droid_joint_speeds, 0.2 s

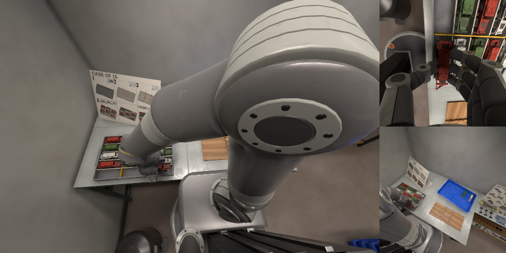R joints -47 5 19 141 -23 37 67, 225 296 103, 10 0 -99, 99 0 10, 21, tips 0 -23 175, 30 22 178, 0 22 178, -30 21 178. Torso joints 694. Base. Head -5 57. Camera 9 151 770, 54 -4 -84, -8 -100 0

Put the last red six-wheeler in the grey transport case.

[0.00, 0.14, -0.05, 0.14, 0.01, -0.45, 0.18, 0.96, 0.000, 0.000, 0.000, 0.000, 0.000, 0.000, 0.000, 0.000, 0.000, 0.000, 0.000, 0.000, 0.000, 0.000, 0.000, 0.00, 0.00, 0.00]
